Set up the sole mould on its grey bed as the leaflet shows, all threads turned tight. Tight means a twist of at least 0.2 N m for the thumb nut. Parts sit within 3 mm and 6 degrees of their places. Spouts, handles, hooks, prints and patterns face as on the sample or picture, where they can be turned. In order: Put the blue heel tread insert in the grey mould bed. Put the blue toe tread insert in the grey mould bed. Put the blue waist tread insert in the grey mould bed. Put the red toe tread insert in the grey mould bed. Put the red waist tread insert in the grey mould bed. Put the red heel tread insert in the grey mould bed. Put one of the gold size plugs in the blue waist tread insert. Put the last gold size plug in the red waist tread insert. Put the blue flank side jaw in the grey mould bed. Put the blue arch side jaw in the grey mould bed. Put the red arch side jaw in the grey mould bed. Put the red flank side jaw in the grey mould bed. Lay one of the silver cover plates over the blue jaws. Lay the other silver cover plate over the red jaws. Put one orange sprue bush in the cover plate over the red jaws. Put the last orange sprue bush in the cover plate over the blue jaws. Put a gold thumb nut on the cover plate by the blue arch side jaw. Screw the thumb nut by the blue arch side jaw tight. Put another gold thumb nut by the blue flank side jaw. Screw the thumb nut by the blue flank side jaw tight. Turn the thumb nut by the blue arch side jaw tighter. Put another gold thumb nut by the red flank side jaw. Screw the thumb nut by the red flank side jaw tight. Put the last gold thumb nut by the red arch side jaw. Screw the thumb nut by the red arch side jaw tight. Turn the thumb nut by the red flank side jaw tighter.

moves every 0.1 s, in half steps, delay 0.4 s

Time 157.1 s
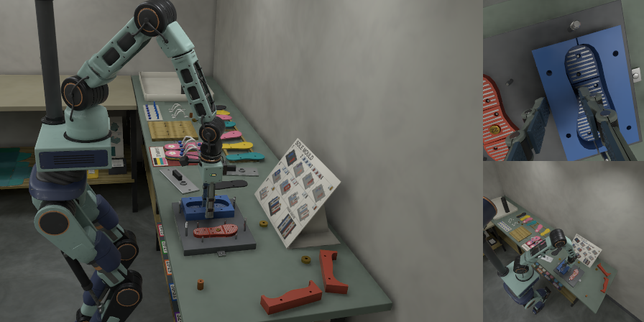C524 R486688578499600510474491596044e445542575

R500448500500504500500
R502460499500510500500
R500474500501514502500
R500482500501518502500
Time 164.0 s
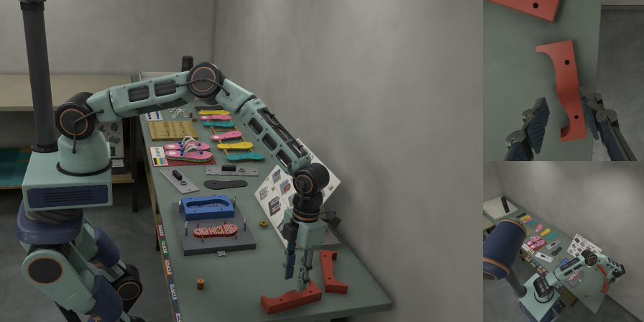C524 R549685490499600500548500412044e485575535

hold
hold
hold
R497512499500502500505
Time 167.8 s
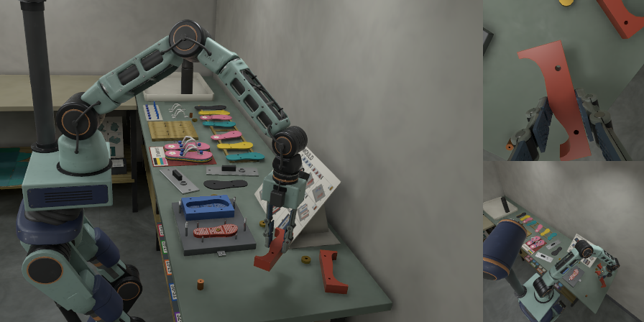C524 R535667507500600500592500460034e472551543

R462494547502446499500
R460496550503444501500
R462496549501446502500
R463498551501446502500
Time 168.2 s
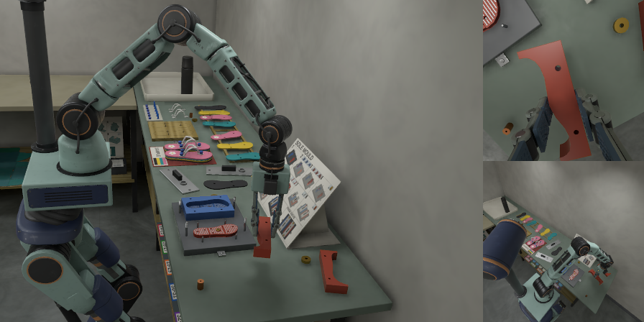C524 R527665517500600500600500501034e465542546

R463496547500446500500
R463496545501446502500
R462498549501446502500
R462498549503446501500
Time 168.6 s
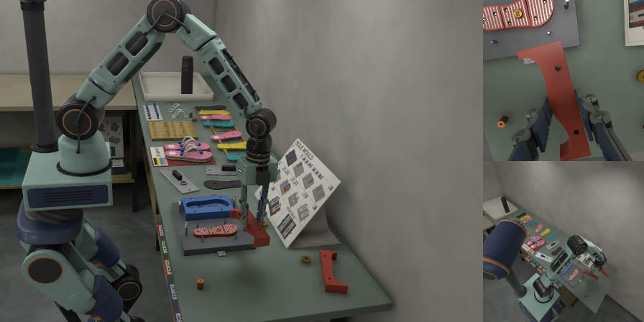C524 R518665528500600500591500542034e458536547

R462496549503446501500
R463496547500446500500
R462498549500446500500
R460498550501444502500
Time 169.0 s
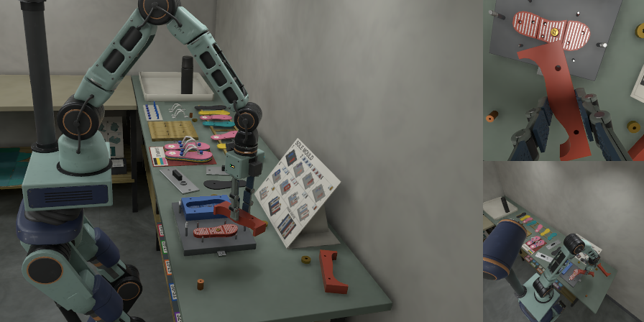C524 R510665538500600500566500575034e452531548

R462496549501444502500
R463496547501448502500
R465498544501450502500
R469504538502456499500
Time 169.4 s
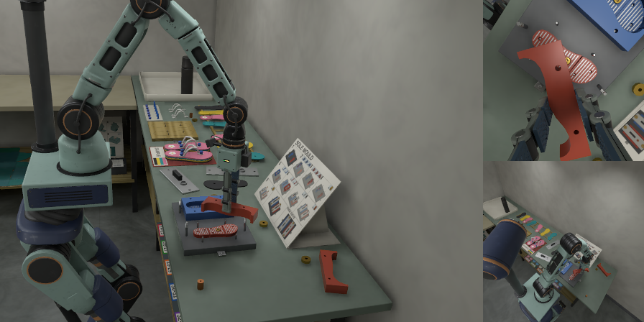C524 R502665549500600500530500595034e446528549

R473512533502462499500
R483526523500476500500
R490538514501486502500
R496536506
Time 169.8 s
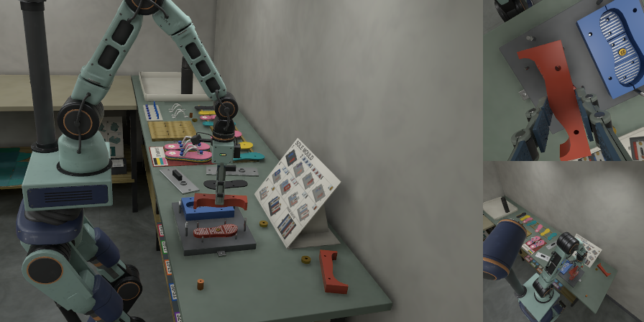C524 R494665559500600500490500600034e442526550

R500524500
R499510498
hold
hold
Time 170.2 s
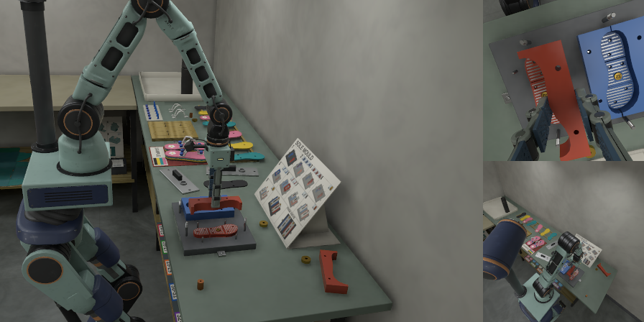C524 R491672563499600501474499597034e445527552

hold
hold
R499498498
R499498496
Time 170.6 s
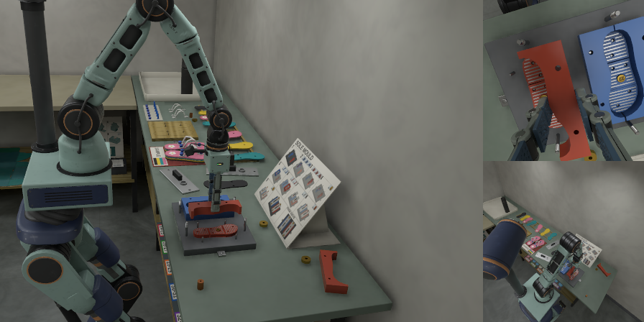C524 R491674563500600501474499597034e448529552

R499502496500498500500
R499506498
R500508500
R500508500
R502506499
R500506500
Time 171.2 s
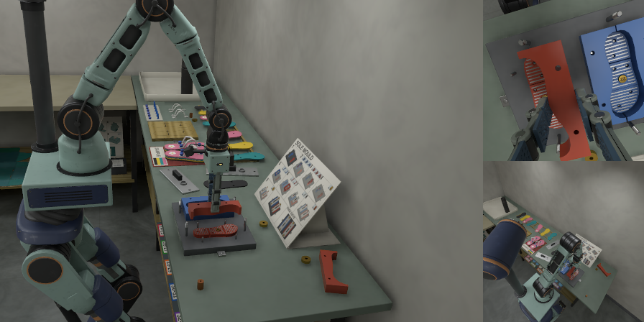C524 R491675563500600501474499596034e448529552

R500508500
R500508500
R500508500
R500508500
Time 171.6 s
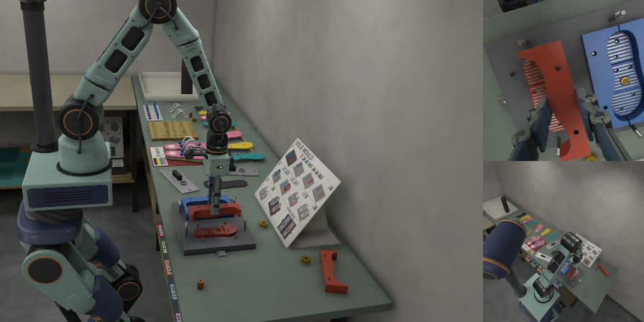C524 R491677563499600501473499596034e450530552

R500508500
R500506500
R500506500
R498508501
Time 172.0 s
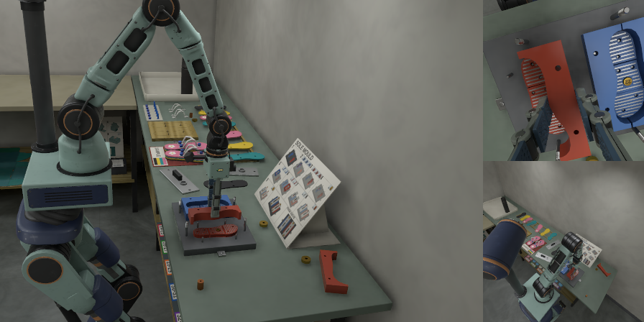C524 R491679562499600501473499596034e452532552

R498508501
R499508498
R499508498
R500508500
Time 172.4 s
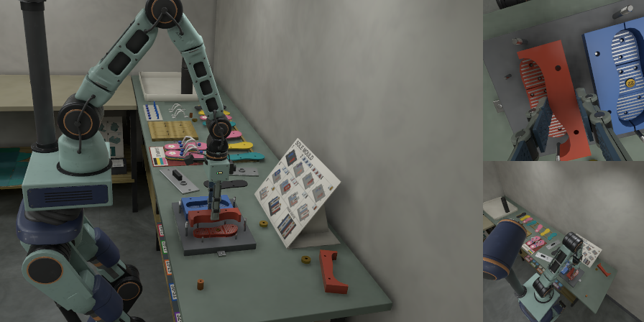C524 R491682562500600501473499596034e454533553

R501506502
R500506500
R500508500
R500508500
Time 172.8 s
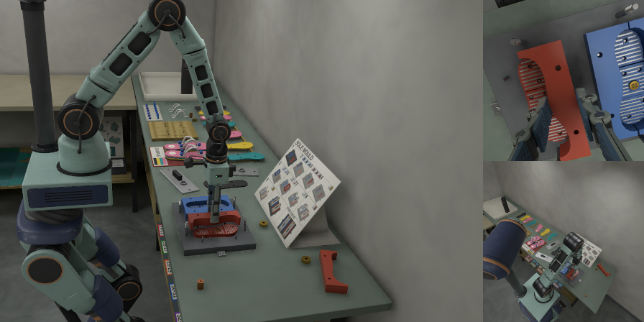C524 R491684562500600501473499596034e456534553

R500496500
hold
R499498498
hold
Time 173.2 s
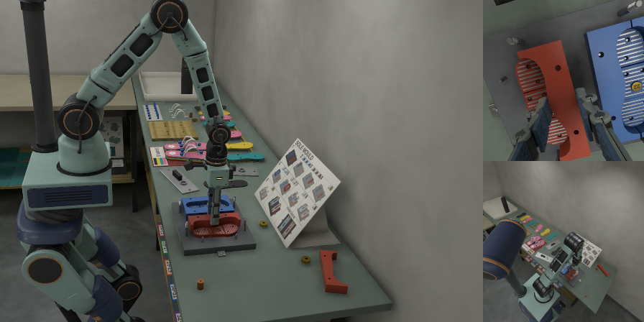C524 R491686562500600501473499596034e457536553

hold
hold
hold
R500496500
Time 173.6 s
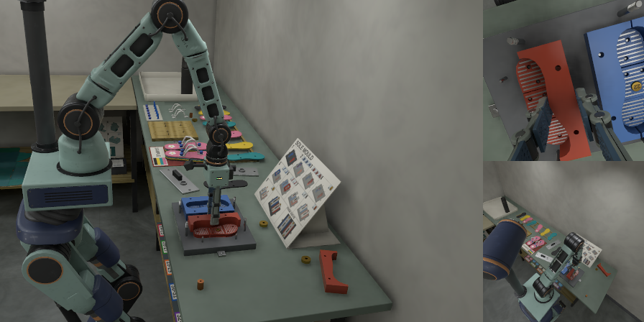C524 R491686562500600501473499596034e457536553

R498498501
R498502501
R500506500
R500508500
R500498500
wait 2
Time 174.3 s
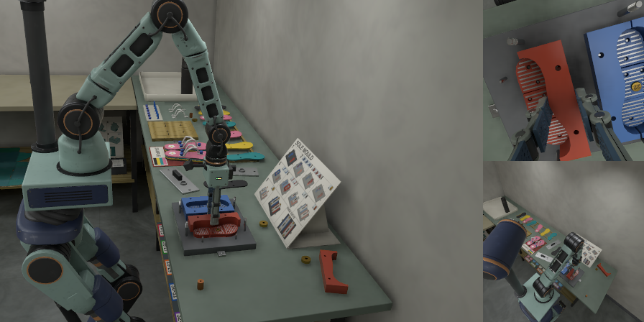C524 R491686562500600501473499596034e457535553

hold
hold
hold
R501500502
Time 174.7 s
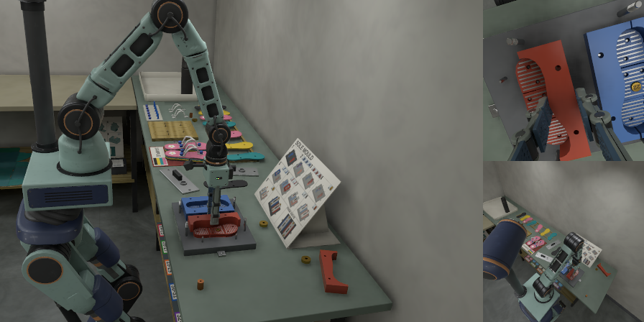C524 R491686562500600501473499596034e457536553

R501502502
hold
R498502501
hold
R497502499
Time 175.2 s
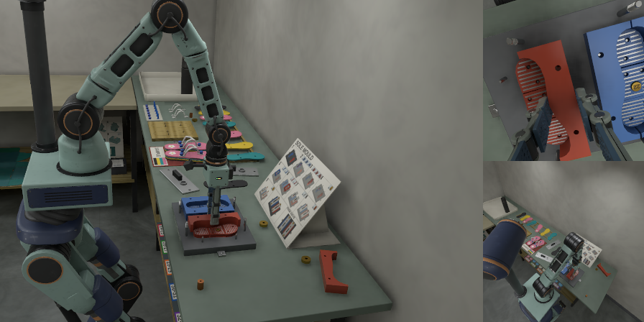C524 R491686563500600501474499596034e457536553

R497502497
R499502496
R501502497
R502502499
R503502501
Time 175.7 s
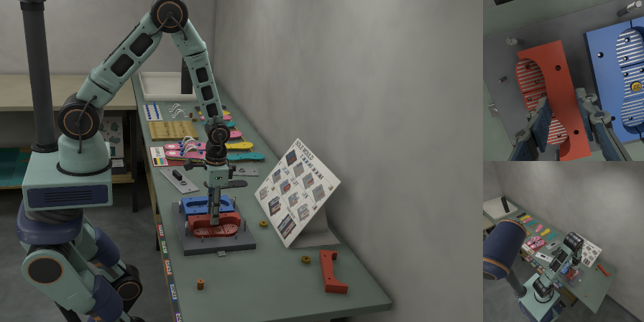C524 R491686563500600501473499596034e457535554

R501502502
hold
R500502500
hold
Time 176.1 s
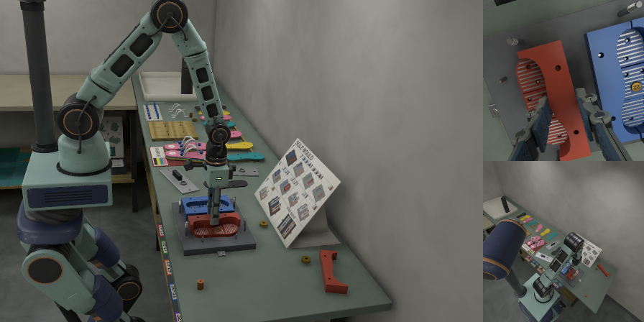C524 R491686562500600501473499596034e457536553

hold
R500504500
hold
R500508500
R500512500
R500498500500500500500
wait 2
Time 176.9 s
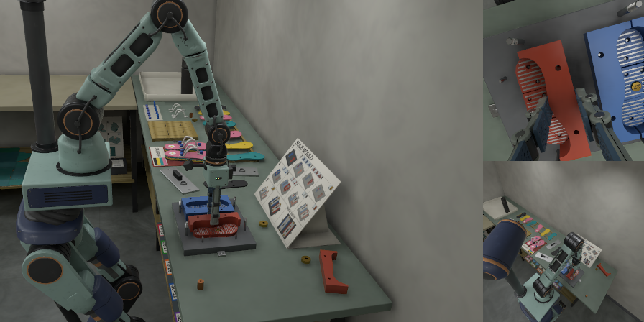C524 R491686563500600501473499596034e457536554

hold
hold
hold
R500490500502500499500
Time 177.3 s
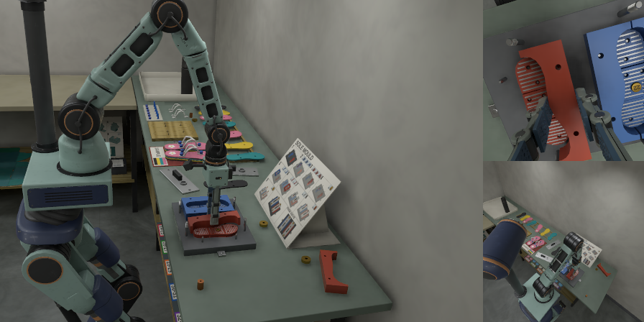C524 R491686563500600501473499596034e457536554

R500482500
R500480500
R500482500
R500488500
hold
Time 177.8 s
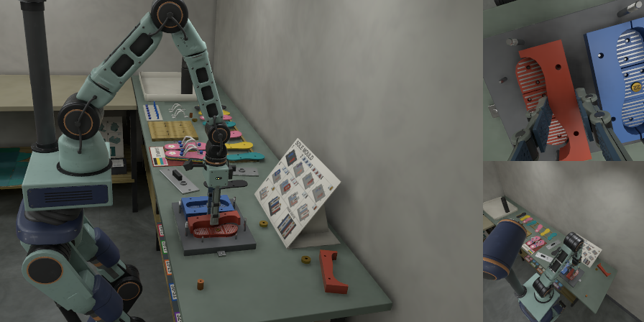C524 R491685562500600501473499596034e456535553

hold
R500498500499500503500
R500498500498500507500
R503498501497498510500
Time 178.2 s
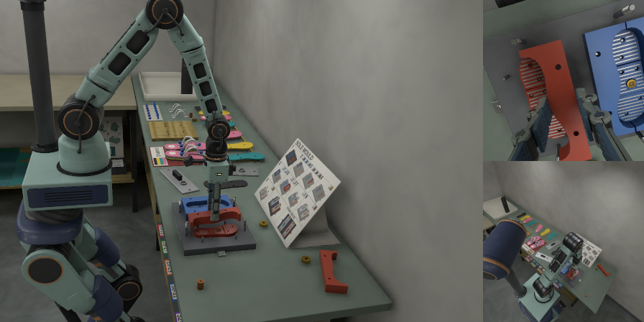C524 R491682562500600502473499596034e454533552

R503502501498498507500
R501506502499500503500
R500508500
R500506500
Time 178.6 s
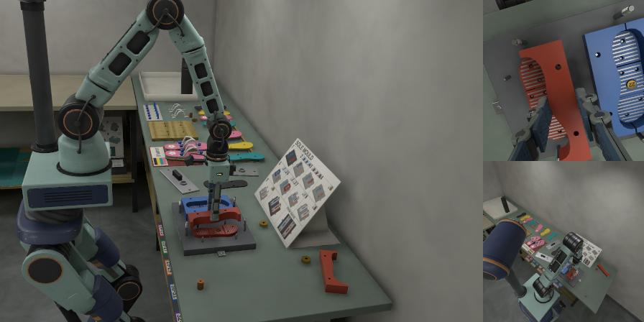C524 R491682562498600501473499596034e455534553

R500506500
R500506500
R500506500
R500508500
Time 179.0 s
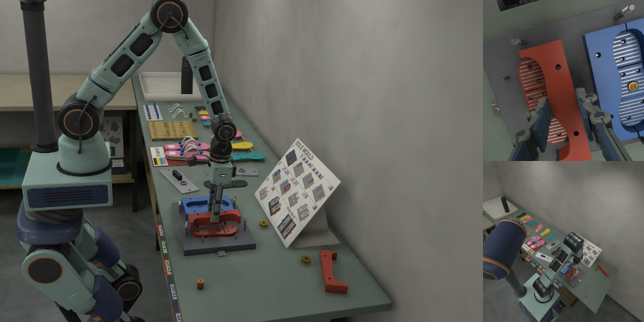C524 R491684563494600500473499596034e457536554

R500508500
R500498500
hold
hold
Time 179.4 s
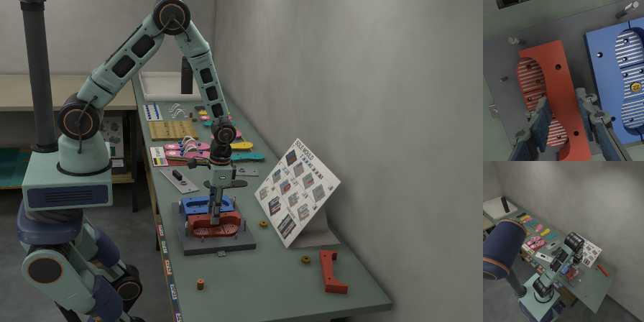C524 R491686563495600500473499596034e458537554

hold
hold
hold
R500500500
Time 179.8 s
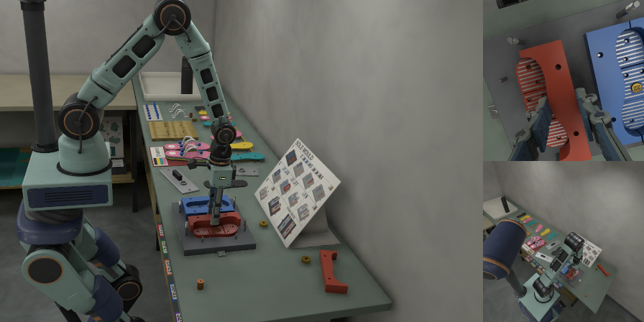C524 R491686563494600500473499596034e458537554

R501502502
hold
R498502501
hold
R497502499
R499502496
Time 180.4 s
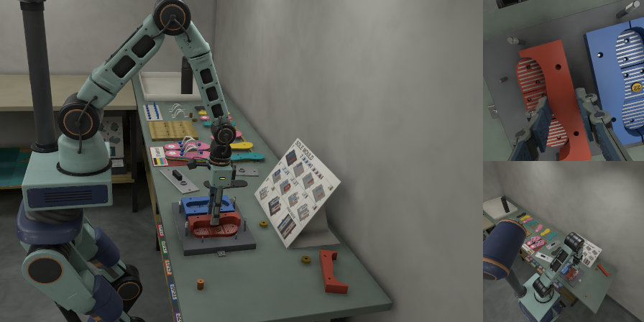C524 R491686563495600499473499596034e458537554

hold
R503502497
R504502501
R503502503
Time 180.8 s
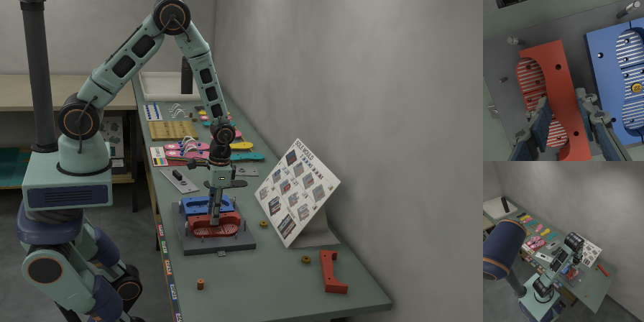C524 R491686563495600500473499596034e458537554

R502502506
R499502504
R497500503
R498496501
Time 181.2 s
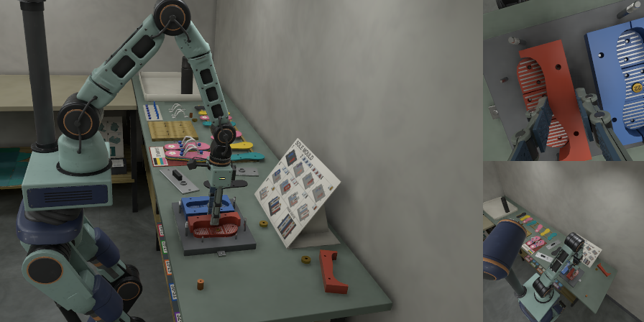C524 R491686563495600500473499596034e459537554

R500496500
hold
hold
hold
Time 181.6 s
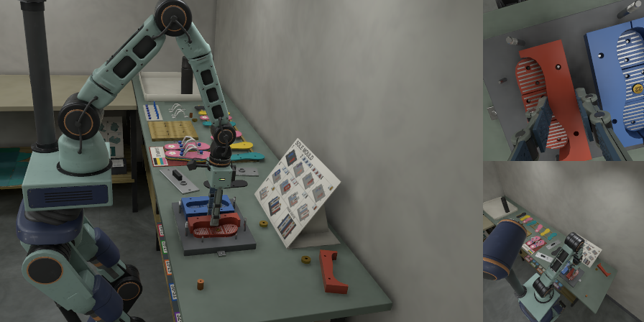C524 R491687563495600499473499596034e459537554

R500498500
R500502500
R500504500
R500506500
R500506500
R500506500
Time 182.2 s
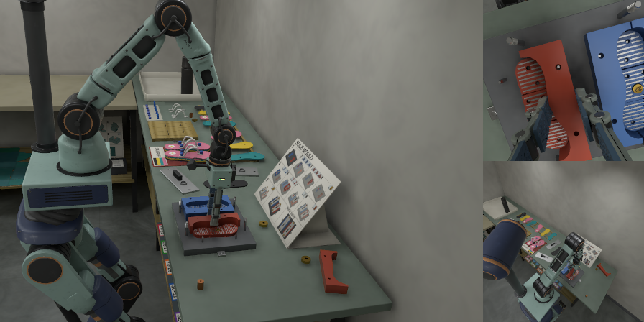C524 R491687563495600500473499596034e459537554

R500508500
R500498500500500500500
hold
hold
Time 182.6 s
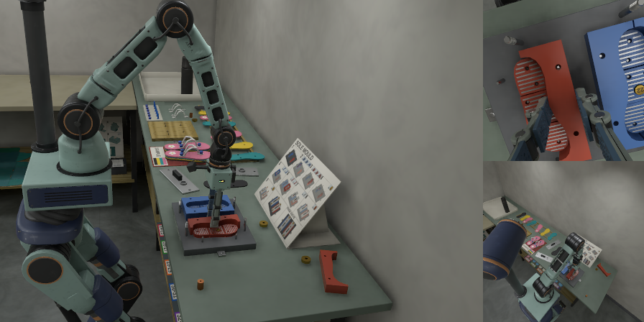C524 R491688563494600500473499596034e460539554

hold
hold
hold
R500500500500500500510
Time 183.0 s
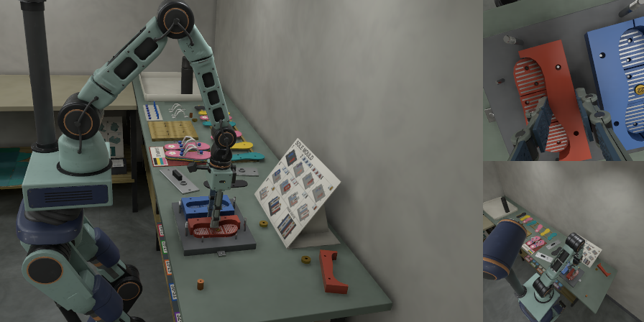C524 R491689563494600500473499596034e460539554

R500500500499500498509
hold
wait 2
R500484500
R500460500
